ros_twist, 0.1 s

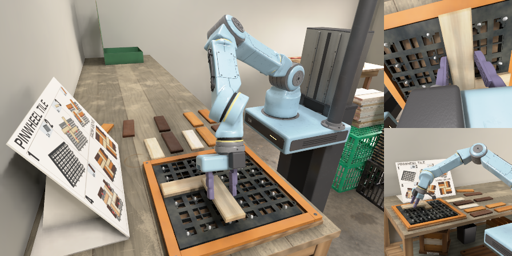R 549 458 925, 10 40 -91, 99 0 11, 45. Base. Camera 777 847 1304, -29 -85 -44, -95 32 0

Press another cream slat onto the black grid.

twist: {linear: {x: 0.001, y: 0.010, z: -0.044}, angular: {x: 0.00, y: 0.00, z: 0.00}}
gripper: {position: 0.036}
cmd_vel: {linear: {x: 0.000, y: 0.000}, angular: {z: 0.00}}
